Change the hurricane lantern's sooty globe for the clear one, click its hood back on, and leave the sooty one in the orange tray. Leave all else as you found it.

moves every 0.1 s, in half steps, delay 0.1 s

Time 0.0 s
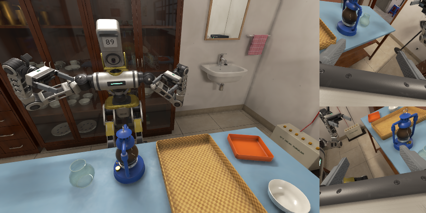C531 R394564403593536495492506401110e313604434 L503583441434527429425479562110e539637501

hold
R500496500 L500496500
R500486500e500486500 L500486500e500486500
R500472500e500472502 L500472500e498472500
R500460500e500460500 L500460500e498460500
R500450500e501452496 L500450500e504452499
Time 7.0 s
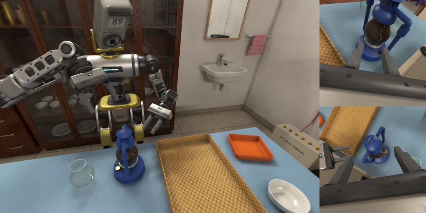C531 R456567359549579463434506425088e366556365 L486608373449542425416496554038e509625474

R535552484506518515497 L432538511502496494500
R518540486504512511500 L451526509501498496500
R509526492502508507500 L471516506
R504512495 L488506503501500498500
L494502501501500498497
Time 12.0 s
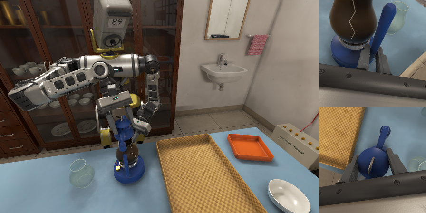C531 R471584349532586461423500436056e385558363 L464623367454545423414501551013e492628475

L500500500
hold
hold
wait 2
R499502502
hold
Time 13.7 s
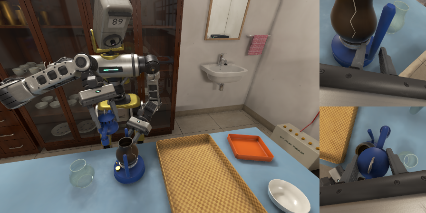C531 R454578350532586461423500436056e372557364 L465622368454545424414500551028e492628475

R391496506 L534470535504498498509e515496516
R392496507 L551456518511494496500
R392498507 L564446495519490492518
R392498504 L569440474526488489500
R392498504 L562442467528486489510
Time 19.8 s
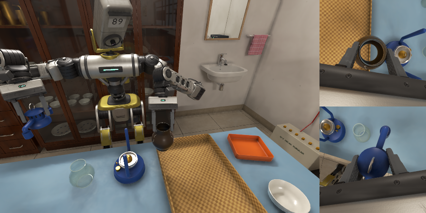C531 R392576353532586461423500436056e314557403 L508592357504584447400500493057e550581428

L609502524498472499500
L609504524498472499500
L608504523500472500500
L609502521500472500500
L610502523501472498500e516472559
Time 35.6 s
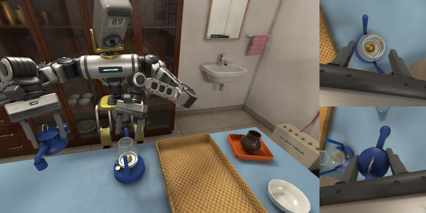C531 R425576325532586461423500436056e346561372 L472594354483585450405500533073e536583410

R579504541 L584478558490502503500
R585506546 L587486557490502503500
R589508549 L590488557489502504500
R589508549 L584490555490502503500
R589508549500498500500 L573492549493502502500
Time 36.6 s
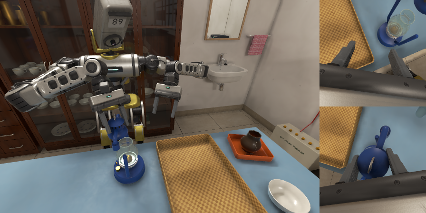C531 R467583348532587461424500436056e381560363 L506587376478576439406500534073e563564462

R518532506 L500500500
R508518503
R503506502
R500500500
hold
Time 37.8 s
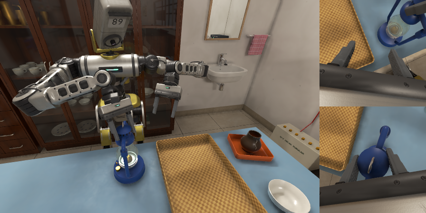C531 R471593348532587461424499435056e384566364 L506587376478576439406500534073e563563463

R499528502503500502500
R500532500503500502500
R497540500504500505500
R497550500505500506500
R499556502507500508500 L502502497
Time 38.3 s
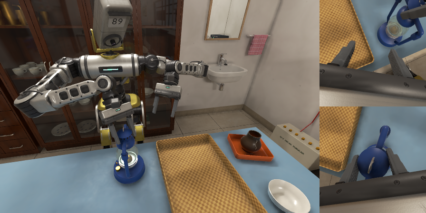C531 R471596349532587462424500435056e384567364 L505587377478576439406500534073e563563463

R499558502
R499558502507500508500
hold
hold
R499544502
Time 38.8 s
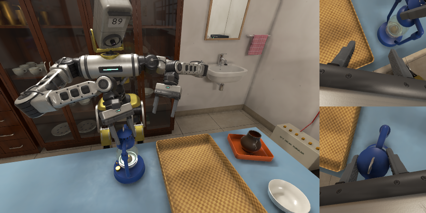C531 R471597349531587462423499436056e385568364 L505587377478576439406501534073e563563463

R499534502505500504500
R500518500502500501500
R500500500498500499500
R500490500
R500484500
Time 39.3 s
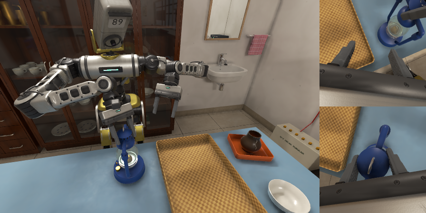C531 R471597349531587462423499436056e384567364 L506587376478576439406500534073e563564463

R500482500
hold
hold
hold
R502500501
R502504501
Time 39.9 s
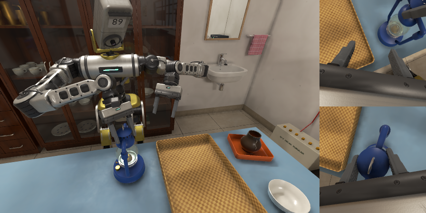C531 R471595348531587461423499436056e384566364 L506587376478576439406500534073e563563463

R499508502
R497508500500500500534
hold
hold
hold
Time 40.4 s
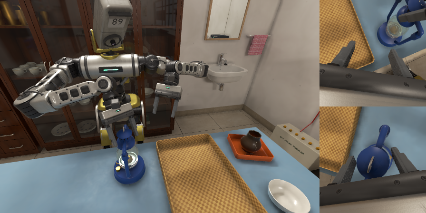C531 R471597348532587461423499436090e384567364 L506587377478576439406500534073e563563463

hold
R498494503
R495484506500500500504
R492466511
R485450516500500500506
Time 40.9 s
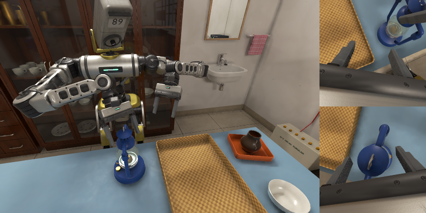C531 R470594349531587461423499436094e384567364 L506587376478576439406500534073e563563463

R470436520
R453432520500500500505
R435438514
R425450507500500500504
R428464503
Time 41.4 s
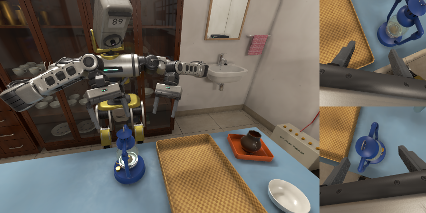C531 R458578354532586461423499436109e377559363 L506587376478576439406500534073e563563463

R439472502
R459482502
R476488499
R490496500
hold
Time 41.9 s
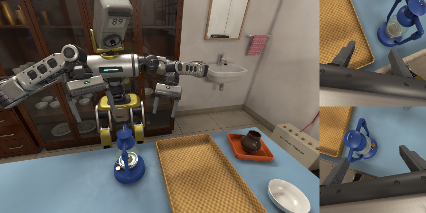C531 R446572354532586461423499436109e365557365 L506587376478576439406500534073e563563463

R500500500
hold
hold
hold
hold
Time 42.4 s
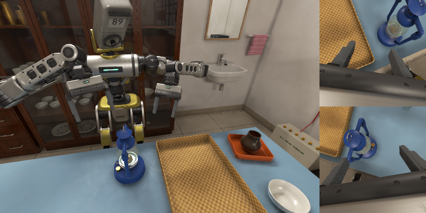C531 R446572354532586461423499436109e365557365 L506587376478576439406500534073e563563463

hold
hold
hold
hold
hold
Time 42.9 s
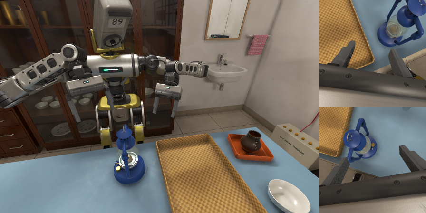C531 R446572354532586461423499436109e365557365 L506587376478576439406500534073e563563463

done
